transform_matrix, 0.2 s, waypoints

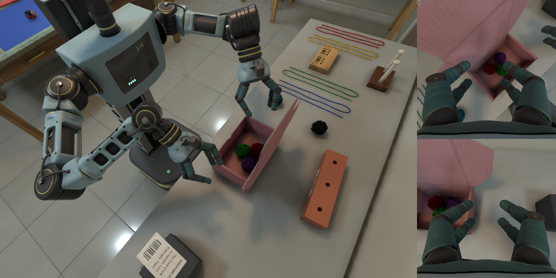R 561 -163 150, 74 6 -67, 9 -100 1, 44, tips 19 -30 131, 19 30 131, -19 30 131, -19 -30 131. L 587 54 217, 50 -33 -80, -69 -71 -13, 54, tips 19 35 131, 19 -35 131, -19 -35 131, -19 35 131. Base. Camera 719 -317 688, -35 37 -86, 80 59 -7
right matrix: 0.669 0.086 0.738 0.561 0.061 -0.996 0.060 -0.163 0.741 0.005 -0.672 0.150; gripper: 0.044; thumb: 0.019 -0.030 0.131; index: 0.019 0.030 0.131; middle: -0.019 0.030 0.131; ring: -0.019 -0.030 0.131
left matrix: 0.526 -0.686 0.502 0.587 -0.616 -0.715 -0.332 0.054 0.587 -0.135 -0.799 0.217; gripper: 0.054; thumb: 0.019 0.035 0.131; index: 0.019 -0.035 0.131; middle: -0.019 -0.035 0.131; ring: -0.019 0.035 0.131
base: 0.000 0.000 0.000

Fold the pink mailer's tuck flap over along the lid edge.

right matrix: 0.665 0.060 0.745 0.564 0.044 -0.998 0.040 -0.145 0.746 0.006 -0.666 0.141; middle: -0.019 0.029 0.131; ring: -0.019 -0.029 0.131
left matrix: 0.353 -0.791 0.500 0.593 -0.698 -0.578 -0.423 0.071 0.624 -0.200 -0.756 0.257; middle: -0.019 -0.036 0.131
